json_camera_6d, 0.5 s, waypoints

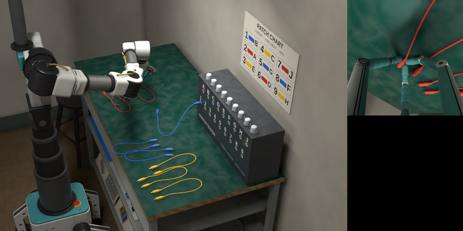R -190 -180 2750, -13 50 86, -87 36 -34, 10, tips 0 -15 199, 5 5 196, -10 6 200. Base. Camera 1489, 0 -81 -59
{"arm": {"position": [-0.190, -0.180, 2.750], "rotation": [0.482, 0.789, -0.381, -0.866, 0.363, -0.345], "gripper": 0.010, "thumb": [0.000, -0.015, 0.199], "index": [0.005, 0.005, 0.196], "middle": [-0.010, 0.006, 0.200]}, "base": [0.000, 0.000, 0.000]}

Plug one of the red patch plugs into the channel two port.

{"arm": {"position": [-0.192, -0.168, 2.758], "rotation": [0.478, 0.787, -0.389, -0.866, 0.351, -0.356], "gripper": 0.012, "thumb": [0.000, 0.006, 0.192], "index": [-0.014, -0.008, 0.188], "middle": [0.015, -0.009, 0.187]}, "base": [0.000, 0.000, 0.000]}
